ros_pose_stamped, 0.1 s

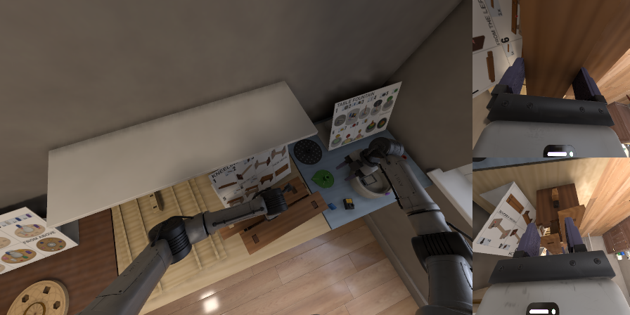R 438 -477 281, -13 36 -93, -93 -37 -2, 45. L 336 -127 240, 9 4 -100, -92 -38 -10, 84. Base. Head -5 66. Camera 219 -5 1008, 41 -4 -91, -9 -100 0
right_pose: {position: {x: 0.4384, y: -0.4768, z: 0.2805}, orientation: {x: -0.814, y: 0.548, z: 0.155, w: 0.114}}
right_gripper: {position: 0.0449}
left_pose: {position: {x: 0.3361, y: -0.1265, z: 0.2402}, orientation: {x: -0.829, y: 0.557, z: -0.025, w: 0.042}}
left_gripper: {position: 0.0837}
base: {forward: 0.0000, left: 0.0000, turn_left: 0.000}
head: {pan: -0.086, tilt: 1.151}

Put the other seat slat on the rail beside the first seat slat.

right_pose: {position: {x: 0.4387, y: -0.4769, z: 0.2807}, orientation: {x: -0.814, y: 0.548, z: 0.155, w: 0.115}}
left_pose: {position: {x: 0.3479, y: -0.1718, z: 0.2411}, orientation: {x: -0.828, y: 0.557, z: -0.035, w: 0.052}}
left_gripper: {position: 0.0738}
base: {forward: -0.0001, left: 0.0002, turn_left: 0.000}
